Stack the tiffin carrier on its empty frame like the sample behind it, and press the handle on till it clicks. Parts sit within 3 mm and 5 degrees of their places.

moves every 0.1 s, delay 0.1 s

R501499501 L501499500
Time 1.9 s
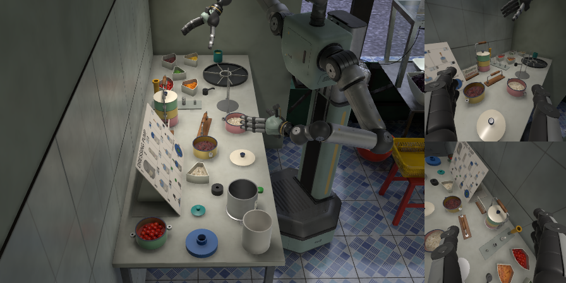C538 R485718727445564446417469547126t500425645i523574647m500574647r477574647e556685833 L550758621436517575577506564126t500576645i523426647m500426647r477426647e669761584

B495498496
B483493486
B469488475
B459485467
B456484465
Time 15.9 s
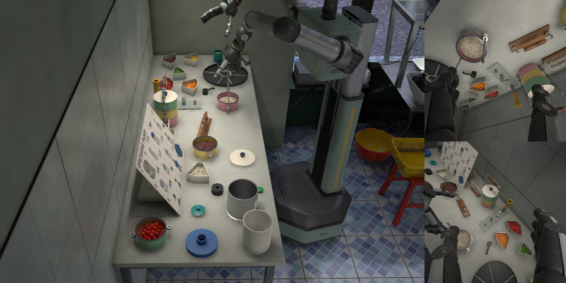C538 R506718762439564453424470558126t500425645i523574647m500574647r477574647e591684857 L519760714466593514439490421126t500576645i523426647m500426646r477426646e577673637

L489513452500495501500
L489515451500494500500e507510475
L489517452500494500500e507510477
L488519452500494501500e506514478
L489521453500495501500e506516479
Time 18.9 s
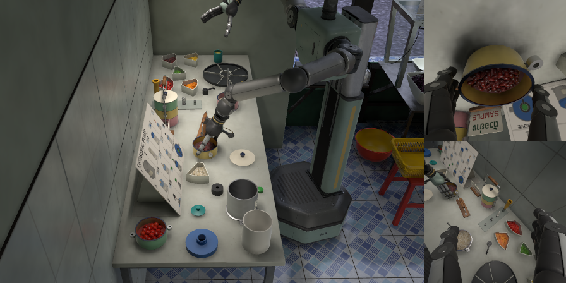C538 R507718762439564453424470558126t500425645i523574647m500574647r477574647e591685858 L496812642461592505463489408126t500576645i523426647m500426646r477426646e583707609

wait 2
Lt500496500i500504500m500504500r500504500
L502500499t500493500i500507500m500508500r500507500
Lt500490500i500510500m500510500r500510500
Lt500490499i500510500m500510500r500510500
L502499500t500491499i500510500m500510500r500511500
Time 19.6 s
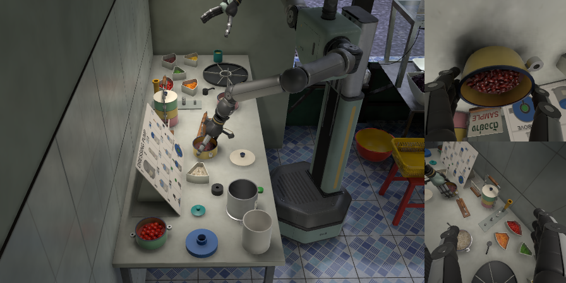C538 R507718762439564453424470558126t500425645i523574647m500574647r477574647e591685858 L496812642461592505463489408115t500568646i523435647m500436647r477435647e583707609

Lt500503500i500502500m500501500r500502500
Lt500498502m500503501
Lt500489504i500502501m500506502r500501501
Lt500483504i500505501m500508502r500505501
hold
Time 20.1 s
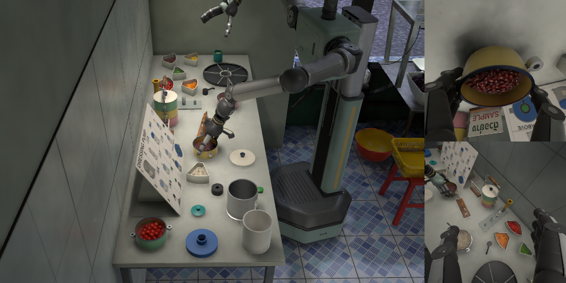C538 R507718762439564453424470558126t500425645i523574647m500574647r477574647e591685858 L496812642461592505463489408113t500567646i523437647m500436646r477440647e583707609

L501493500t500484502i500510501m500513502r500507501
L502481502m500514502
L503467508r500508501
L506457516500501500500
L509454523500502500500
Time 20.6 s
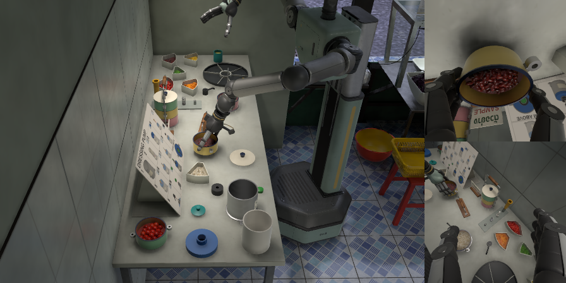C538 R506718762439564453424470558126t500425645i523574647m500574647r477574647e591685858 L497802645461592505463489408111t500565646i523438647m500436646r477441647e585700608

L510456528500502500500
L511458531500503500500e497477511
L511461533500505500500e497476513
L512462537501506500500e496478514
L513465539500506499500e495480516
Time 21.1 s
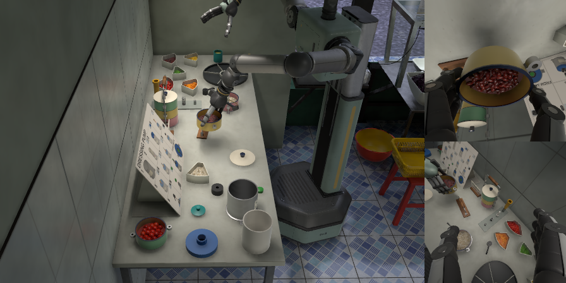C538 R506718762439564453424470558126t500425645i523574647m500574647r477574647e591685858 L502778664461592508456489411111t500565646i523438647m500436646r477441647e585687612

L514468539500506499500e493482518
L514471541500507500500e493484519
L515474544500507500500e492485521
L516479545500506500500e490487524
L516483548501506500500e489488527
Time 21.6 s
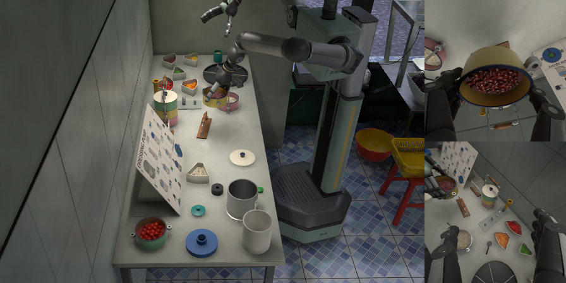C538 R507718762439564453424470558126t500425645i523574647m500574647r477574647e591685857 L509764685463592512446489416111t500565646i523438647m500436646r477441647e582678622

L516488547501506500500
L516491549500506500500
L516495548500505500500
L517498550501504500500
L517500550501504500500e487498538
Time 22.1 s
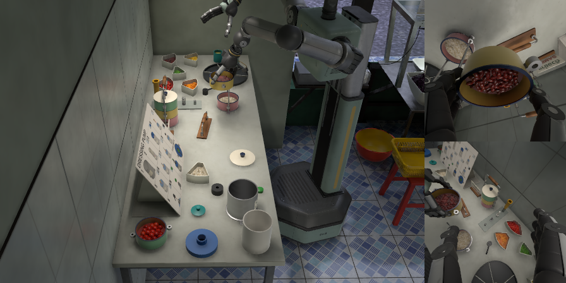C538 R507718762439564453424470558126t500425645i523574647m500574647r477574647e591684857 L517760712464592516438489422111t500565646i523438647m500436646r477441647e576675638

L516500548500505500500e489498539
L516500547500505501500e491500539
L515499541501504501500e493501535
L511499530
L507499517501501500500
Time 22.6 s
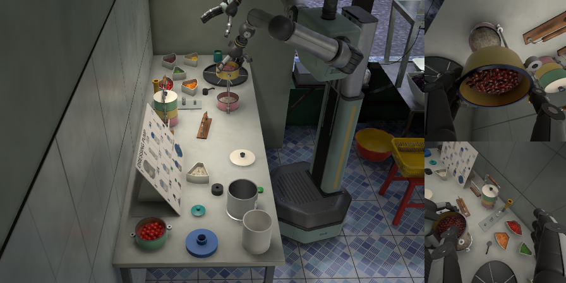C538 R507718762439564453424470558126t500425645i523574647m500574647r477574647e591684857 L525760737465592519432489427111t500565646i523438647m500436646r477441647e572674656

L504499506500501500500
hold
hold
L502498499
L502504498
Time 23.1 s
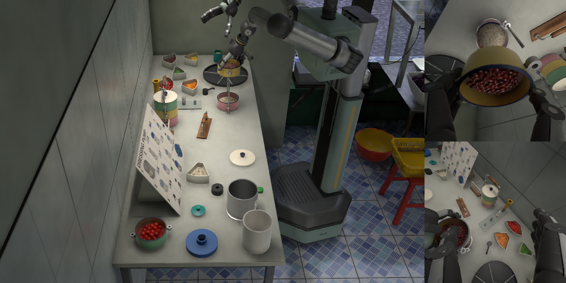C538 R507718762439564453424470558126t500425645i523574647m500574647r477574647e591684857 L525761740465592519432489428111t500565646i523438647m500436646r477441647e571674658

L501514496500501499500
L501520496
L501519497i500511502r500506501
L502517499
L502514499
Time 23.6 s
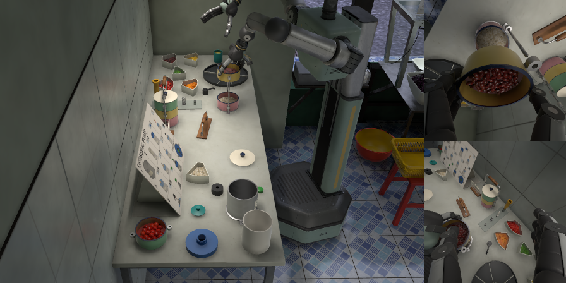C538 R506718762439564453424470558126t500425645i523574647m500574647r477574647e591684857 L525769739467592519431490428111t500565646i523438647m500436646r477441647e569679657

L502518499
L502528499e493516506
L501536499e492521507
L501542498e491527507
L502539498e492526507
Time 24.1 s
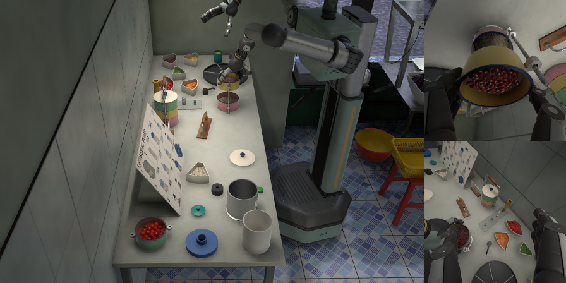C538 R507718762439564453424470558126t500425645i523574647m500574647r477574647e591684857 L525785739467592519431490428111t500565646i523438647m500436646r477441647e565689659

L502531498e494521506
L502520499e496516506
L502513499e498510503
L502507499
L501502499
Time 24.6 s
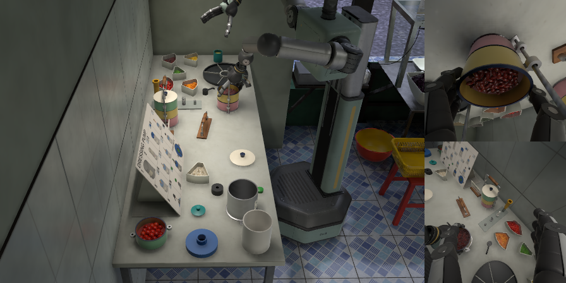C538 R507718762439564453424470558126t500425645i523574647m500574647r477574647e591684857 L525799739467592519431490428111t500565646i523438647m500436646r477441647e563696661

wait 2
Lt500489502i500508501m500510501r500505500
L501499499t500496501i500503501m500503501r500502500
L501498499t500501500i500499500m500499500r500499500
L501495499
L502485499t500501500i500499500m500499500r500499500
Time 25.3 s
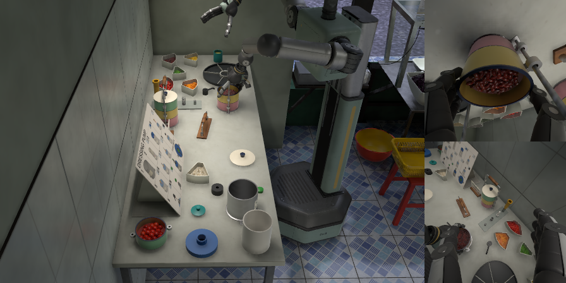C538 R507718762439564453424470558126t500425645i523574647m500574647r477574647e591684857 L525799739467592519431490428114t500567645i523437647m500435646r477440647e563696661

L502474499i500499500r500499500
L502463499t500503500i500497500m500497500r500497500
L502455499t500506500i500494500m500494500r500491500
L501451499t500508500i500491500m500492500r500488500e510470498
L502450500
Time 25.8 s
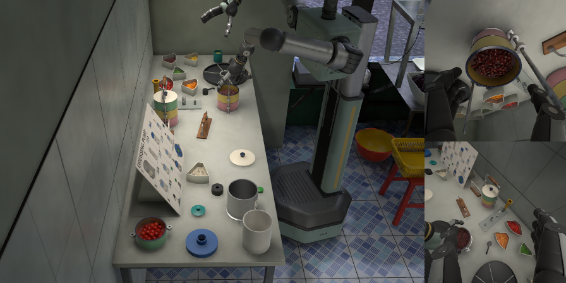C538 R507718762439564453424470558126t500425645i523574647m500574647r477574647e591684857 L525781739466592520431490428123t500571645i523432647m500430646r477434647e567683658

L502452500
L501454499r500498500
L501463499
L502475499
L502487499
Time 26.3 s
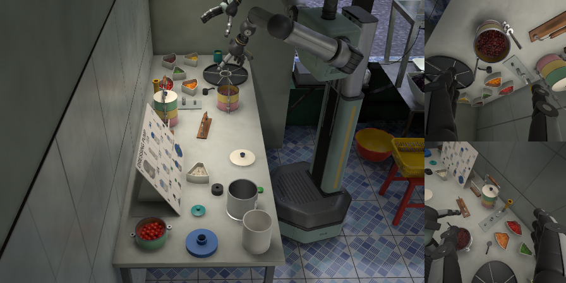C538 R507718762439564453424470558126t500425645i523574647m500574647r477574647e591684857 L526757739466592519431490428126t500576645i523426647m500426646r477426647e572672656

L501495500
L501499500
hold
hold
hold
B501501500
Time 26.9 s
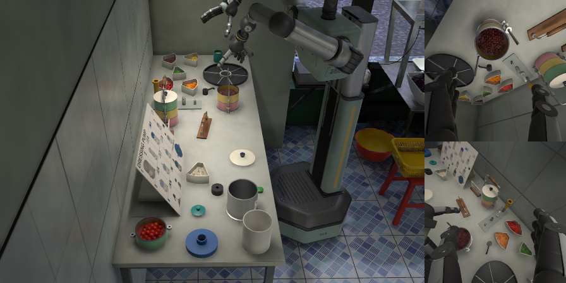C538 R507718762439564453424470558126t500425645i523574647m500574647r477574647e591684857 L526756739466592519431490428126t500576645i523426647m500426646r477426647e573672656

B503504502
B506509505
B509515507
B512520509
B514525511
